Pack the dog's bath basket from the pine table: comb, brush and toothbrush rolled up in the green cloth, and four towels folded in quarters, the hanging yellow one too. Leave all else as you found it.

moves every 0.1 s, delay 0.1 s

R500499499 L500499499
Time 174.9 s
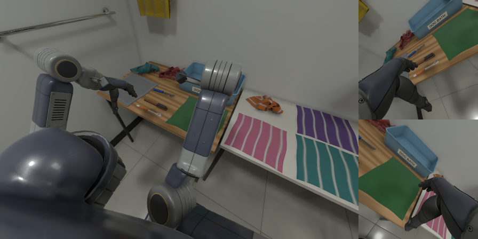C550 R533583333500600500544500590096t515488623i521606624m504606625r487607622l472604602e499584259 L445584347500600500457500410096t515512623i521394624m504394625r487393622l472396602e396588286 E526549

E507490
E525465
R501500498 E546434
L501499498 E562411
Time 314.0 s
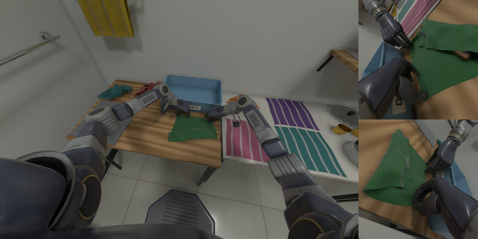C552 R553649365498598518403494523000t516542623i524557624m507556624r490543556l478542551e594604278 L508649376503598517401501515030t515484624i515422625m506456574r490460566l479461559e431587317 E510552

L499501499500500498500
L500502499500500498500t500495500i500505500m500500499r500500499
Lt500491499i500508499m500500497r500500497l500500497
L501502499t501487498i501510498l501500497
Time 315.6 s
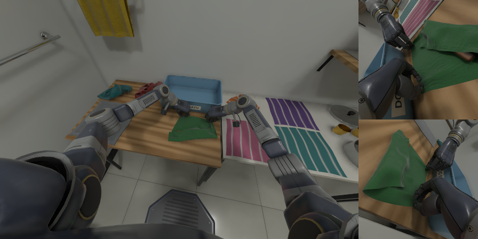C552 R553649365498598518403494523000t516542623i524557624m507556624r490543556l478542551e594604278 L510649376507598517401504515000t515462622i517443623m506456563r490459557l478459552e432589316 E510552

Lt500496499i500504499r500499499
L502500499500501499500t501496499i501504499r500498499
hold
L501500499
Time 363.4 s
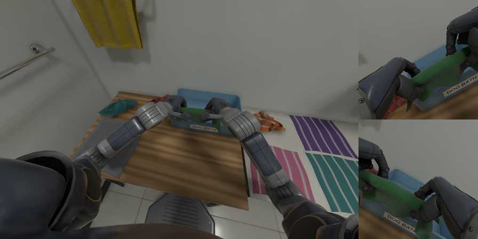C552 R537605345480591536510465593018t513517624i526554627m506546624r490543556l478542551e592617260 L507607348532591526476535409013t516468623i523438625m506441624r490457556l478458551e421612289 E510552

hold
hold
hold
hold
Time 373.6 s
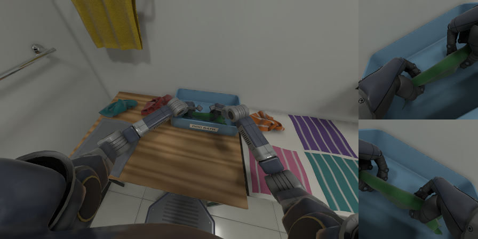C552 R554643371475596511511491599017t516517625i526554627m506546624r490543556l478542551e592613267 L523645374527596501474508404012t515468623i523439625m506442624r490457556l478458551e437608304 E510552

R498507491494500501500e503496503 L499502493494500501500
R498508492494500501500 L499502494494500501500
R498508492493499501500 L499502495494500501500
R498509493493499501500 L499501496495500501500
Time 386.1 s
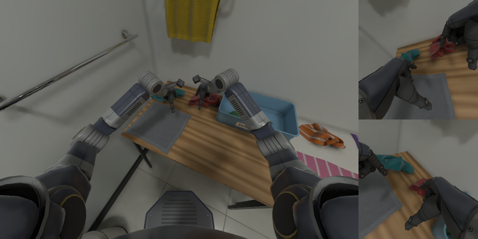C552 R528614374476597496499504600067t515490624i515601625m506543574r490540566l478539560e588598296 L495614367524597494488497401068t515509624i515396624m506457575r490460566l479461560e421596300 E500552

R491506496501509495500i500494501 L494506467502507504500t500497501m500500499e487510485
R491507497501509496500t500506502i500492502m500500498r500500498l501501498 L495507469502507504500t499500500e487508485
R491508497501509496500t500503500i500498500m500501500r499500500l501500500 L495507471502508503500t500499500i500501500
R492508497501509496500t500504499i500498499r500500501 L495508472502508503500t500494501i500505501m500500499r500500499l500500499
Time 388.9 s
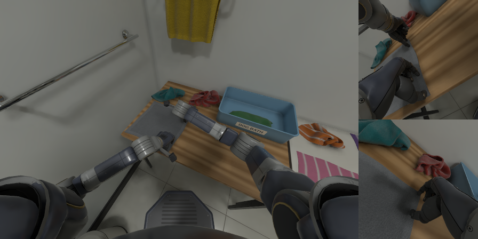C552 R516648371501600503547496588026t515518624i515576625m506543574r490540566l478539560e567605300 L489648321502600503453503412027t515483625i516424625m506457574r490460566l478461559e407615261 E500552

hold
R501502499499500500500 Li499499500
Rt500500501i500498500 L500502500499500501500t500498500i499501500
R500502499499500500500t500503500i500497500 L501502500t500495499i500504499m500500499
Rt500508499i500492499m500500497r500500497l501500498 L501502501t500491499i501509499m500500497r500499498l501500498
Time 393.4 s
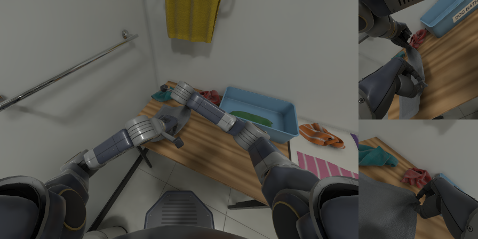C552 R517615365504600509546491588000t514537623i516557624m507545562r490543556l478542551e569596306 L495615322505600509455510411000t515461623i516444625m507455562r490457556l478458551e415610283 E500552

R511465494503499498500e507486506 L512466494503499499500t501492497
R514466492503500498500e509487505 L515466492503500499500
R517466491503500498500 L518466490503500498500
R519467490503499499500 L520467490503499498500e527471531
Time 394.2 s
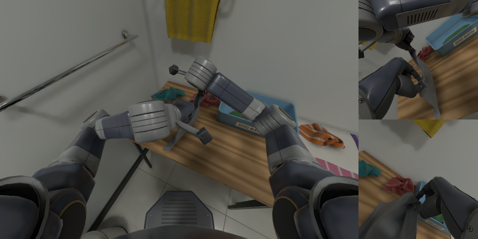C552 R531586359509598518543480588000t514538622i516557624m507545562r490543556l478542551e581579310 L510586316508598518457520412000t515461623i516444625m507455562r490457556l478458551e433585310 E500552

R514478491502499499500e519474497 L515478491502499499500e515463513
R513480492e516479496 L515480491502499499500e514466510
R513482493502500499500e514482495 L514482492502500499500e512467506
R513484493502499499500e514485494 L513485493502500499500e509469503
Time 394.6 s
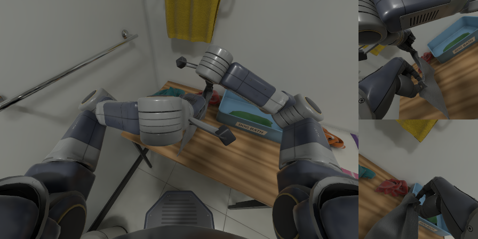C552 R537577356510597521542477588000t514538622i516557624m507545562r490543556l478542551e590566309 L516577312510597521458523412000t515461623i516444625m507455562r490457556l478458551e440567317 E500552

R511487494502499499500e514486493 L512487493502499499500e510472503
R506492496e508490496 L507492495e506483502
hold
L499500499
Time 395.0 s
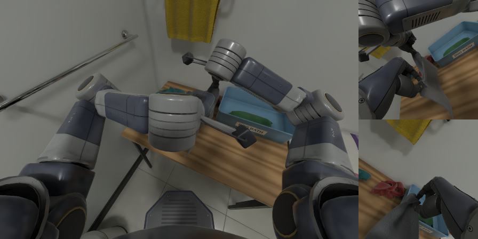C552 R541573355511597524541474587000t514538622i516557624m507545562r490543556l478542551e595560307 L521573311510597524459526412000t515461623i516444625m507455562r490457556l478458551e444556318 E500552

L499500499500500499500
hold
hold
hold
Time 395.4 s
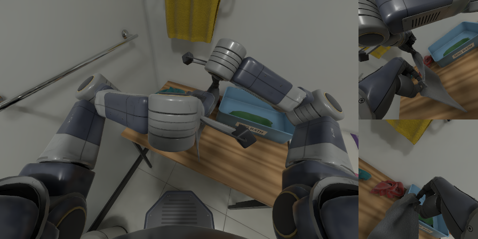C552 R541573355511597523541474588000t514538622i516557624m507545562r490543556l478542551e595560306 L521573311511597523460526412000t515461623i516444625m507455562r490457556l478458551e444556318 E500552

hold
hold
hold
hold
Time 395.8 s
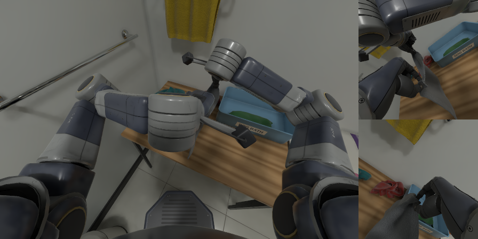C552 R541573355511597523541474588000t514538622i516557624m507545562r490543556l478542551e595560306 L521573311511597523459526412000t515461623i516444625m507455562r490457556l478458551e444556318 E500552

hold
hold
hold
hold
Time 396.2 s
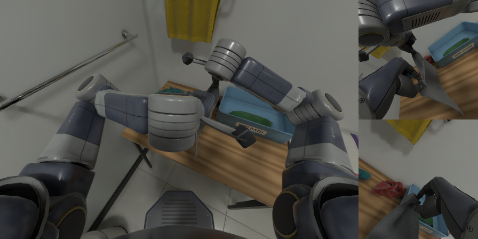C552 R541573355511597523541474588000t514538622i516557624m507545562r490543556l478542551e595560306 L521573311511597523459526412000t515461623i516444625m507455562r490457556l478458551e444556318 E500552

hold
hold
hold
hold
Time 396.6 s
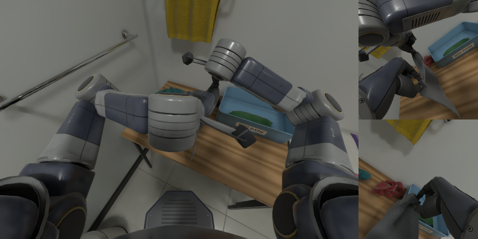C552 R541573355511597523541474588000t514538622i516557624m507545562r490543556l478542551e595560306 L521573311511597523459526412000t515461623i516444625m507455562r490457556l478458551e444556318 E500552

hold
hold
hold
hold
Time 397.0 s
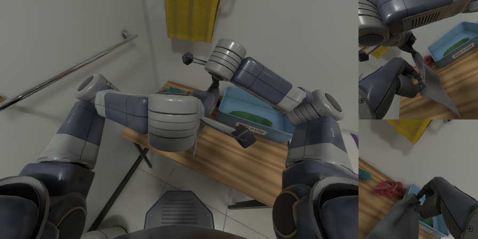C552 R541573355511597523541474588000t514538622i516557624m507545562r490543556l478542551e595560306 L521573311511597523459526412000t515461623i516444625m507455562r490457556l478458551e444556318 E500552

hold
hold
hold
hold
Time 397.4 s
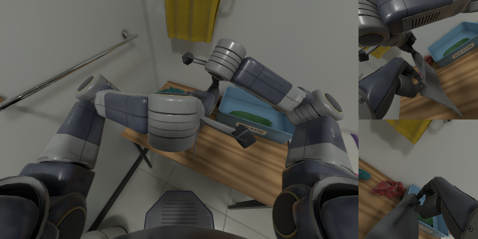C552 R541573355511597523541474588000t514538622i516557624m507545562r490543556l478542551e595560306 L521573311511597523459526412000t515461623i516444625m507455562r490457556l478458551e444556318 E500552

hold
hold
hold
hold
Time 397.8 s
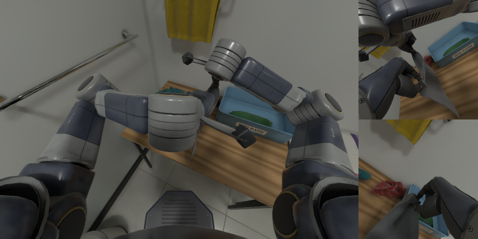C552 R541573355511597523541474588000t514538622i516557624m507545562r490543556l478542551e595560306 L521573311511597523459526412000t515461623i516444625m507455562r490457556l478458551e444556318 E500552

hold
hold
hold
hold
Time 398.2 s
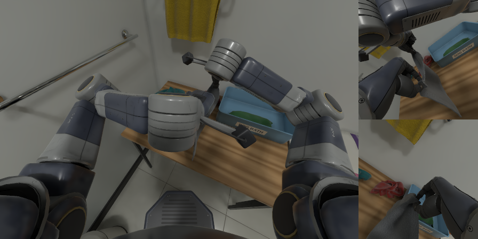C552 R541573355511597523541474588000t514538622i516557624m507545562r490543556l478542551e595560306 L521573311511597523459526412000t515461623i516444625m507455562r490457556l478458551e444556318 E500552

hold
hold
hold
hold
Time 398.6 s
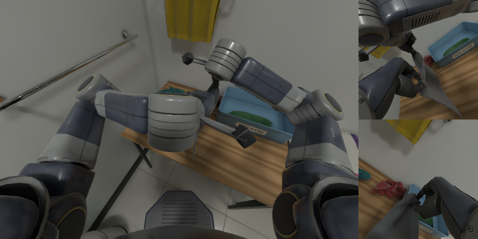C552 R541573355511597523541474588000t514538622i516557624m507545562r490543556l478542551e595560306 L521573311511597523459526412000t515461623i516444625m507455562r490457556l478458551e444556318 E500552

hold
hold
hold
hold
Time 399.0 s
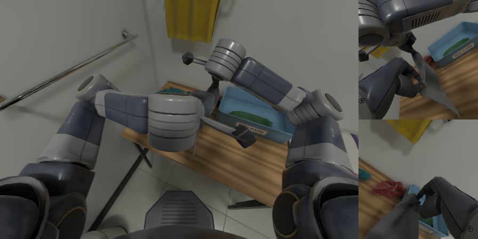C552 R541573355511597523541474588000t514538622i516557624m507545562r490543556l478542551e595560306 L521573311511597523459526412000t515461623i516444625m507455562r490457556l478458551e444556318 E500552

hold
hold
hold
hold
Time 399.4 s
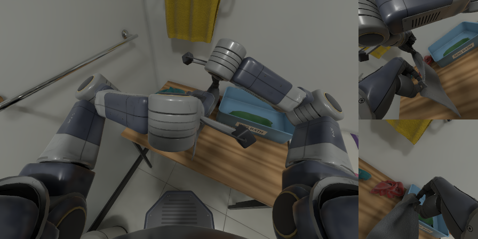C552 R541573355511597523541474588000t514538622i516557624m507545562r490543556l478542551e595560306 L521573311511597523459526412000t515461623i516444625m507455562r490457556l478458551e444556318 E500552

hold
hold
hold
hold
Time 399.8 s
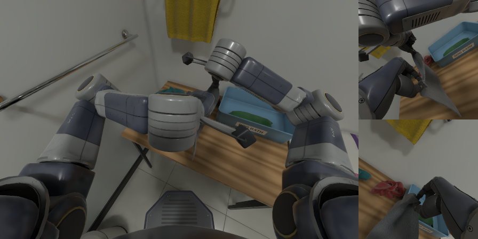C552 R541573355511597523541474588000t514538622i516557624m507545562r490543556l478542551e595560306 L521573311511597523459526412000t515461623i516444625m507455562r490457556l478458551e444556318 E500552

R495506501499500500500e500498501 L495506501499500501500e489498500
R491513503e499493501 L491513503e478496498
R488516505498500501500e498490501 L487516505498500501500e471494496
R486516505e497490502 L486517506e470496495
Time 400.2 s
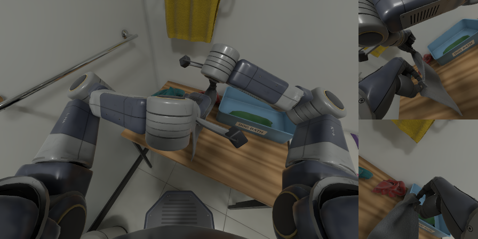C552 R539577356511597522541476588000t514538622i516557624m507545562r490543556l478542551e595559307 L518577312510597522459524412000t515461623i516444625m507455562r490457556l478458551e440555318 E500552

R485516506498500501500e493490504 L485517506498500501500e473502494
R484517507498500501500e489492506 L483517506498500501500e473512494
R481517508498500502500e487498508 L481517508498500501500e469516492
R480517508 L479518509498500501500e469515488
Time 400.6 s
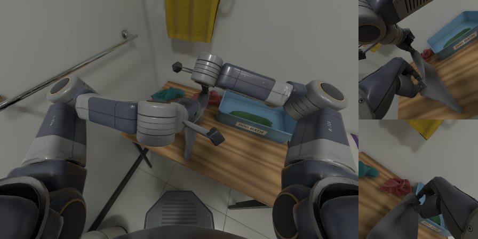C552 R532585359509598519541479589000t514538622i516557624m507545562r490543556l478542551e592555309 L511585315508598519459521411000t515461623i516444625m507455562r490457556l478458551e428556315 E500552

R479518509498500501500 L478518509498500501500
R478520509498500501500 L478520509498500501500
R477522510498500501500 L478522510498500501500
R476523510498500501500 L477523510497500501500e469528477
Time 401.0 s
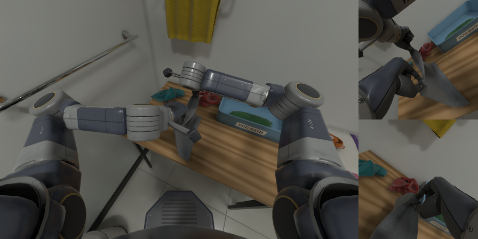C552 R523594363507599515542483589000t514538622i516557624m507545562r490543556l478542551e584558312 L502594319507599516458517411000t515461623i516444625m507455562r490457556l478458551e415563309 E500552

R475525511498500502500 L475525511497500501500e469528473
R475526511498500502500 L475527511498500501500e469520471
R477526510497500501500 L476526511498500501500
R478525510497499501500 L477525510497500501500
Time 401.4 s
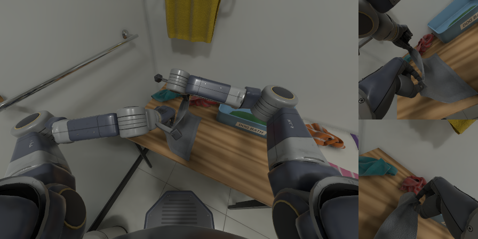C552 R512605368505599511542487590000t514537622i516557624m507545562r490543556l478542551e574563315 L491605324505599512458513410000t515461623i516444625m507455562r490457556l478458551e402573298 E500552

R479524509498499502500 L479524509497500501500
R481522508499500502500 L481522508498500501500
R483521508499500501500 L483521508499500502500e488505482
R484520507498500501500 L483520507498500502500e490503484
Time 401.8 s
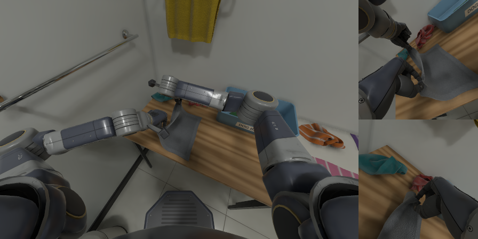C552 R502616373504600508542491590000t514537623i516557624m507545562r490543556l478542551e565569317 L482616329504600508458509410000t515461623i516444625m507455562r490457556l478458551e393579286 E500552

R485519507 L484519507e491504484
R486516506499500501500 L487517506498499500500e493503487
R492510503499500501500 L492510503
L498503500500500501500
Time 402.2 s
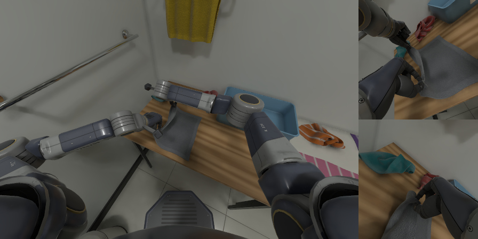C552 R496624376503600505542494591000t514537623i516557624m507545562r490543556l478542551e556572317 L476624332503600505458505409000t515461623i516444625m507455562r490457556l478458551e389580279 E500552

hold
hold
hold
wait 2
L502499499
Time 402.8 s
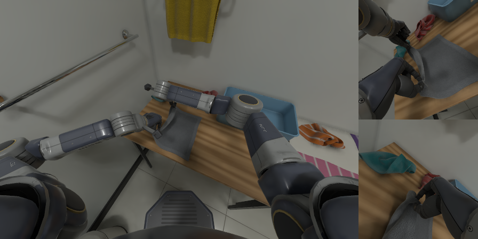C552 R496624376502600505542495591000t514537623i516557624m507545562r490543556l478542551e556572317 L475624332502600505458505409000t515461623i516444625m507455562r490457556l478458551e389580279 E500552

hold
hold
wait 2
R510500496 L510501496
R519502492500499500500 L519502492500499500500
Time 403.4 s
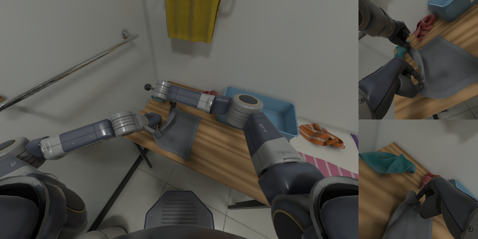C552 R496624376502600505542495591000t514537623i516557624m507545562r490543556l478542551e556572317 L476624332502600505458505409000t515461623i516444625m507455562r490457556l478458551e389580279 E500552

R523504491 L524504490
R522505491500499501500 L524505490500499500500
R521506491500499500500 L523506490500499500500
R520507491500499500500 L522506491500499500500e519508517
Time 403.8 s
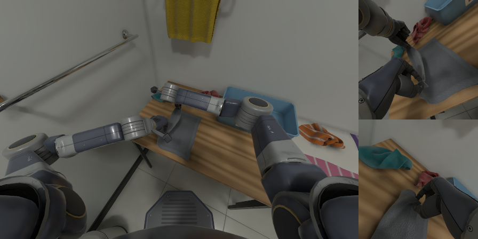C552 R504626373502600505541495591000t515537623i516557624m507545562r490543556l478542551e565575315 L484626328502600505459505409000t515461623i516444625m507455562r490457556l478458551e395585286 E500552

R520508491500499500500 L522508491500499500500e520508517
R521508491500498500500 L523509490500498500500e523510516
R522509491 L524510489
R522512491499499500500 L525511489501499500500
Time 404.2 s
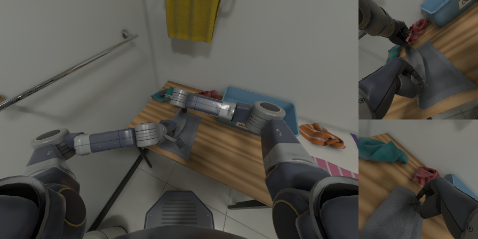C552 R513629369502600505539494592000t515537623i516557624m507545562r490543556l478542551e575577312 L494629324502600505461505408000t515461623i516444625m507455562r490457556l478458551e404589293 E500552

R522514491499499500500e522505490 L525514489501499500500
R522515491500498500500 L524515489500498500500
R520515491 L521515490
R516513493500499500500 L518513491500499500500
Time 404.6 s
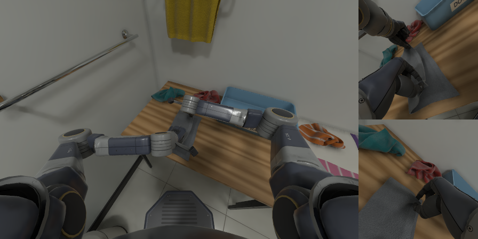C552 R523635366502600505537495593000t515537623i516557624m507545562r490543556l478542551e585580308 L505635320502600505463505407000t515461623i516444625m507455562r490457556l478458551e416595298 E500552

R512511495500499500500 L514512493500499500500e516506504
R509510496500499500500 L511510495500499500500
R508509496500499499500 L508509496
R506508497 L507508496500499500500
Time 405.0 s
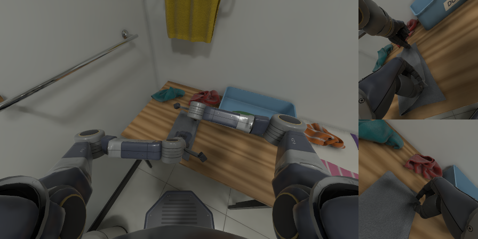C552 R528641363502600505536495593000t515537623i516557624m507545562r490543556l478542551e590583304 L511641317501600505465505407000t515461623i516444625m507455562r490457556l478458551e423598299 E500552

R504507498500499500500 L506507497
R503506498 L504505498
L501503498
L500501499
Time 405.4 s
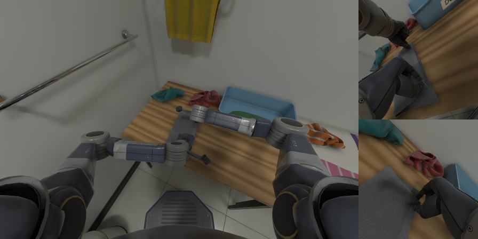C552 R530644363502600505534495594000t515537623i516557624m507545562r490543556l478542551e592585302 L514644316501600505465505406000t515461623i516444625m507455562r490457556l478458551e426600299 E500552

hold
hold
R502502499e502498500 L502501498500499500500
R504504498 L503504498
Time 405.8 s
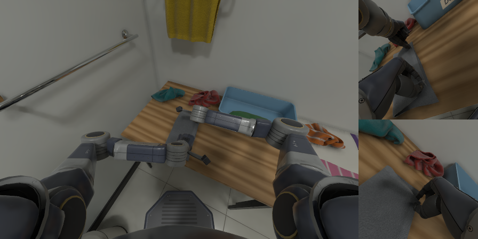C552 R531645363502600505534495594000t515537623i516557624m507545562r490543556l478542551e592585302 L514645316501600505466505406000t515461623i516444625m507455562r490457556l478458551e426601299 E500552

R505504498499500501500 L504505497499500500500
R504504498 L504504497
R503503499499500500500 L502502498499500500500
R501501500 L500501498
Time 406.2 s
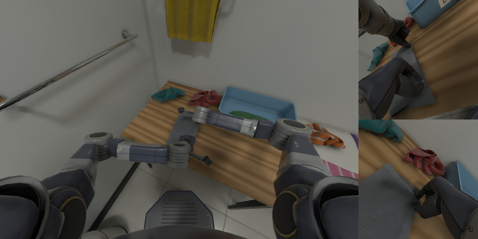C552 R532647362501600504534496594000t515537623i516556624m507545562r490543556l478542551e593585301 L516647316501600504466504406000t515461623i516444624m507455562r490457556l478458551e428602299 E500552

R500500501 L499500497t501495499i501506498m500500502r499501502l500501501
R500499501 Lt500502500i499498500m500501504r500501504l501502505
R501499501t501504499i500497499m500500502r500499502l500499501 L499500498t500507501i499494501m499501510r500503507
R501500501t500496501i499504501m500499507r500499503l501498506 L499500498t500508501i499493501m499501506r500502507l501501506
